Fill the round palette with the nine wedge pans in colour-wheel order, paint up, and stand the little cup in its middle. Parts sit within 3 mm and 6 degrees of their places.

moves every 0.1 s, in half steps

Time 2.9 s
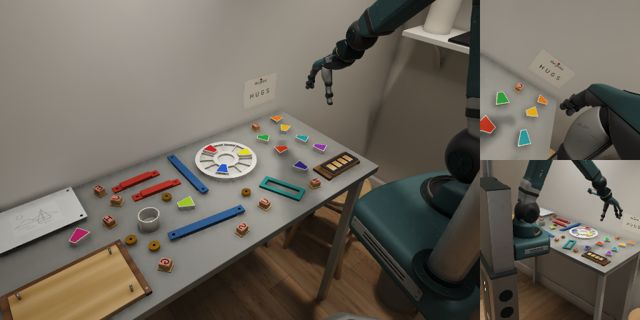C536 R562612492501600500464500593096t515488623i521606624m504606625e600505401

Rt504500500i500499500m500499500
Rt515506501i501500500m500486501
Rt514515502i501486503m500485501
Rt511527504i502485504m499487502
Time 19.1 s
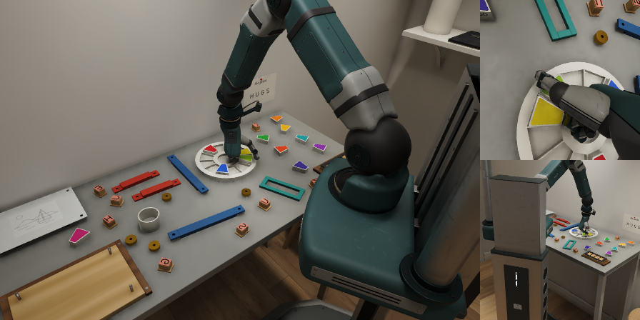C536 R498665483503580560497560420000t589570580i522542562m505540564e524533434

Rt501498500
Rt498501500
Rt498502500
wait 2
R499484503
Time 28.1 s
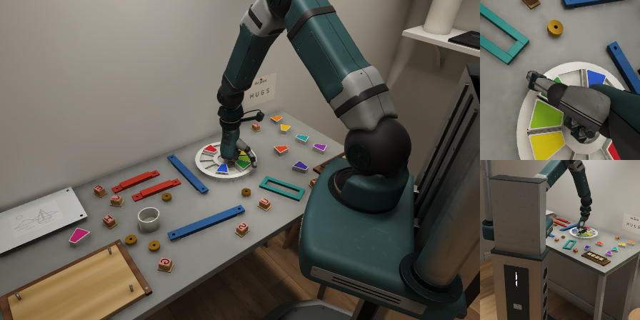C536 R502665477535580549454560435000t594560581i522542561m506540564e524532434

R503466501
R510452505
R519454515
R537464532t500501499i500500499
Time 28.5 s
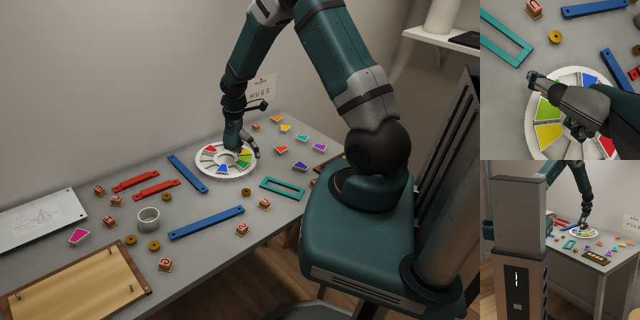C536 R505656479535580549454560435000t594560581i522542562m506540564e528527431

R557478547
R575490560500498500500
R586498570
R591502572500498500500
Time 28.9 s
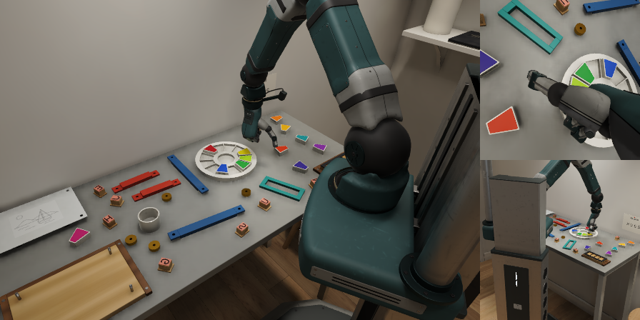C536 R521654492535580549454560434000t594561580i522542561m506540564e536526435

R594500573500498500500
R594500573500496500500
R592500574
R584502568500496500500
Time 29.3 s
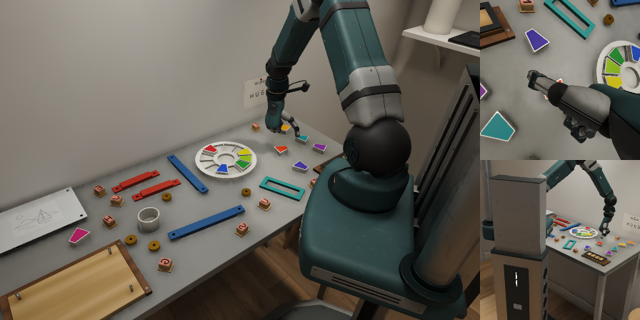C536 R541654508534580550456560433000t594561580i522542561m506540564e547530443

R575504560502496499500
R559510549502496499500
R545514538502496499500
R531514526
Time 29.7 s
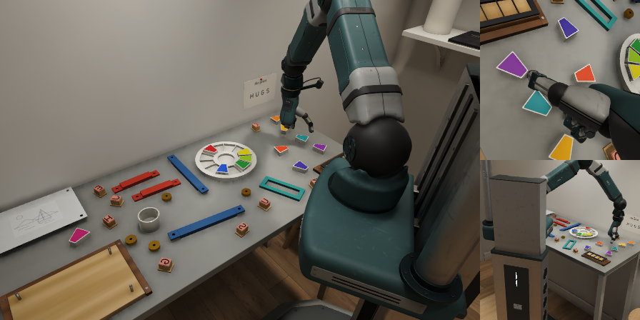C536 R551656516532580551458560432000t594561580i522542561m506540564e553535448

R519510515500498500500
R508506506
hold
hold
hold
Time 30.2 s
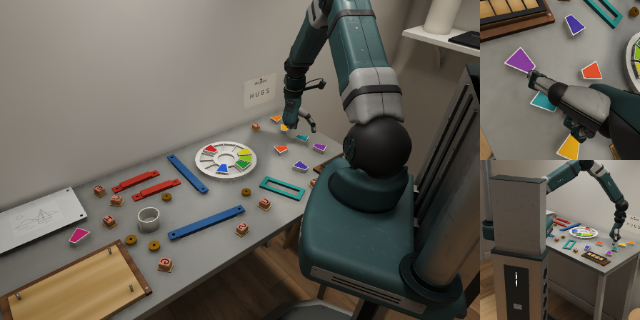C536 R554657518532580551458560432000t594561580i522542561m506540564e555537450

R502516508
R507532515
R509540514
R505536509
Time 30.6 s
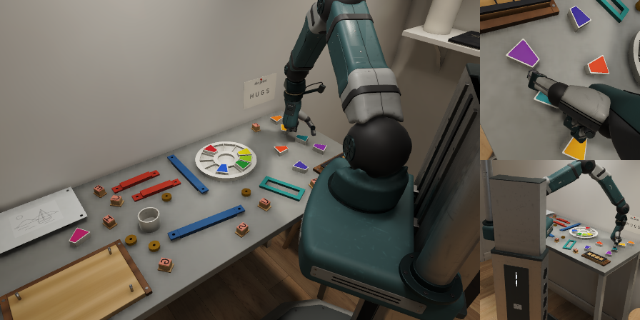C536 R555662521532580551458560432000t594561580i522542561m506540564e555541453

R501528502
R500520500
R500512500
R500508500
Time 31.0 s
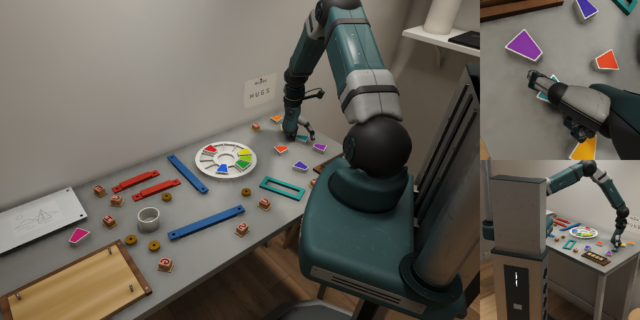C536 R555667521532580551458560432000t594561580i522542561m506540564e555544455

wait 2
Rm500501500
Rm500502500
Rt494506502
Rt492508502
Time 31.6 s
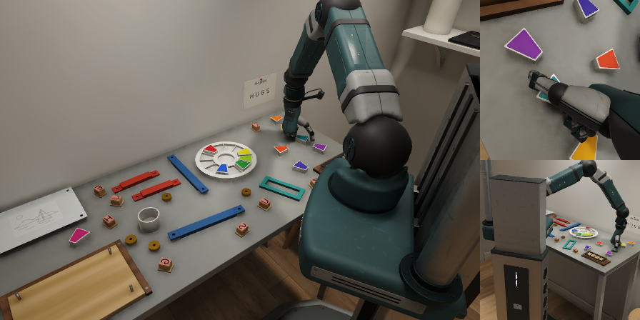C536 R555667521532580551458560432000t591564581i522542561m506541563e555545455

Rt491508501m499500501
Rt491508500m499500502
Rt491507500m499499502
Rt492507500m500499502
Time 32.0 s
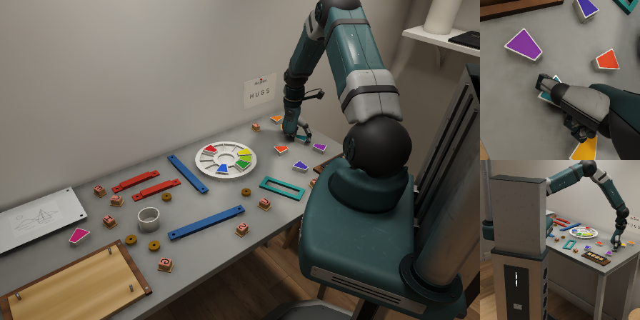C536 R555667521532580551458560432000t581573582i522542561m505540564e555545455

Rt493507500m501500502
Rm501500501
Rm501501500
Rm501501499
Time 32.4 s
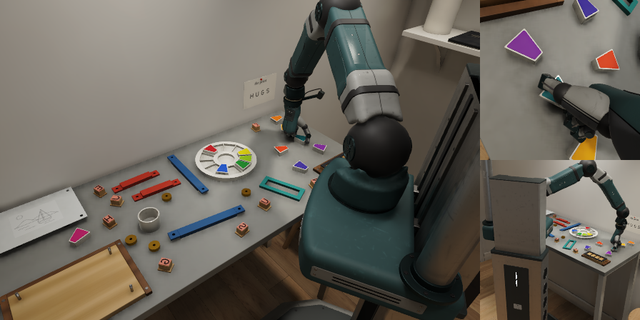C536 R555667521532580551458560432000t579576581i523542561m506540565e555545455

hold
Rt497502500m500501498
hold
R500498500
R500478500m499499501
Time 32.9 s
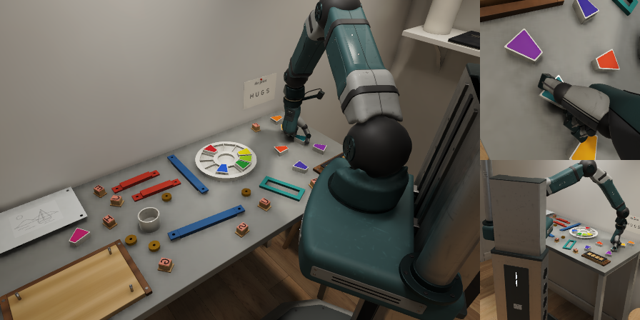C536 R555667521532580551458560431000t579577581i523542561m506541563e555545455

R500456500
R494442494502504499500
R481444481500508500500
R462458464500514500500
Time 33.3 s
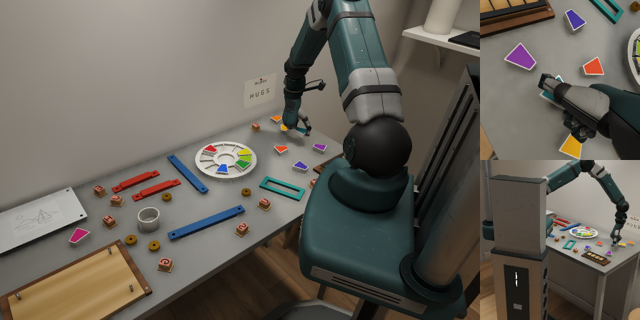C536 R554659520532580551457560433000t579577581i523542561m505540564e554537450

R442474447500522500500
R424488429500528500500
R411496417500530500500
R406500412500532500500
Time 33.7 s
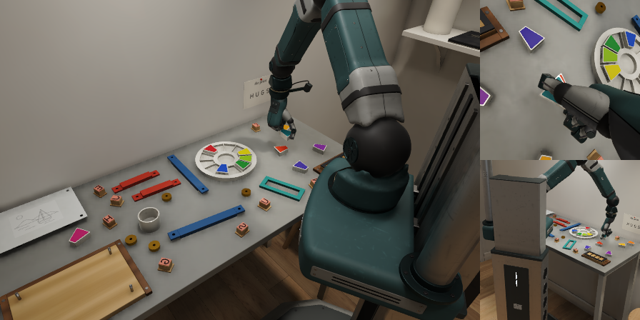C536 R539654505541580544445560442000t579577581i523542561m505540564e547530443

R406500412498532501500
R404500413498530501500
R406500412498528501500
R412502418500526500500
